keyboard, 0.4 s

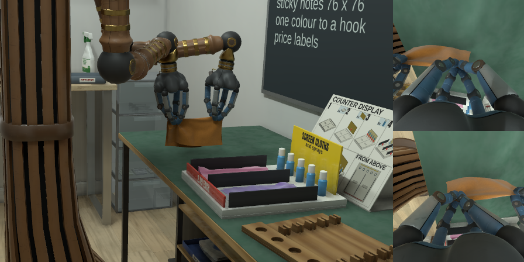R -65 413 1970, 13 99 6, 93 -10 -37, 7, tips 0 -12 181, 8 0 183, -3 15 182, -12 4 181. L 94 407 2039, -14 99 -5, 35 10 93, 2, tips 0 10 179, 12 2 181, 0 -11 181, -12 -3 180. Base. Camera 548, 1 23 97, 100 -4 0

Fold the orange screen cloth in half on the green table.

R> d13 f22 s32 e4 l1 x7 thumb 0 1 -1 index -3 -1 -1 middle 0 -3 -1 ring 2 -1 -1 L> d18 f22 s42 e4 j1 x2 thumb 0 -4 -2 index -5 0 -4 middle 1 5 -4 ring 5 0 -4
